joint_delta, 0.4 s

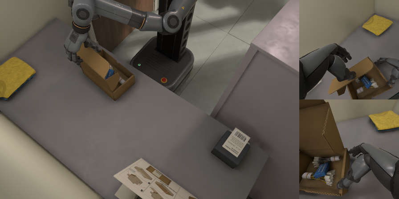R joints 10 29 -27 108 30 -61 73, 571 -100 71, 0 69 -72, 91 -30 -28, 96, tips 20 -14 121, 29 107 123, 6 107 125, -18 107 121. L joints 67 16 -36 76 42 -98 45, 656 -13 285, -26 -3 -96, -96 13 26, 44, tips 17 -17 123, 26 -77 124, 6 -77 124, -15 -77 121. Torso joints 651. Base. Camera 1022 601 1146, -37 -26 -89, -59 81 1

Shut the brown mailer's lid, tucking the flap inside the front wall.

R491496491494474518498492t485508500i500500500m500500500r500500499 L535476488395509537475501t500500500i500500500m500500500r500499500 B500500500
